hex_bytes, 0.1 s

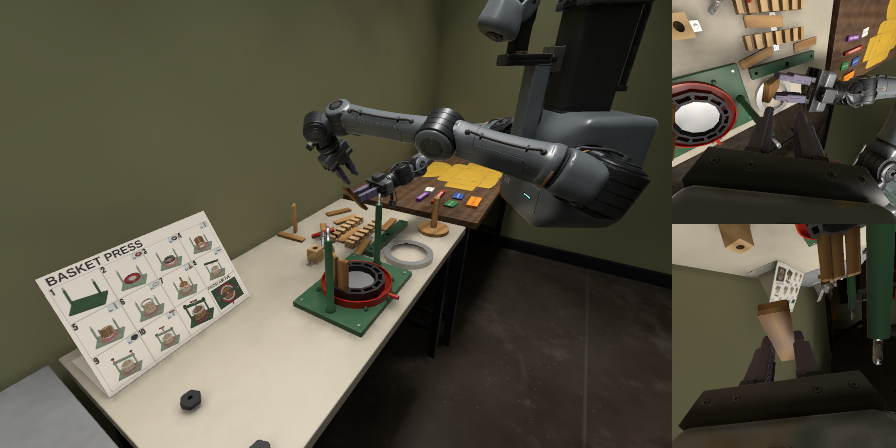R 68 425 1092, -82 19 -54, 55 -3 -84, 29. L 38 334 1047, 48 81 34, 66 -59 47, 30. Base. Camera 664, -1 44 90, 100 2 0

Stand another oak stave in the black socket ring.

7D383F7AB7D77B17DDFFF800800800800800800AF2800800800
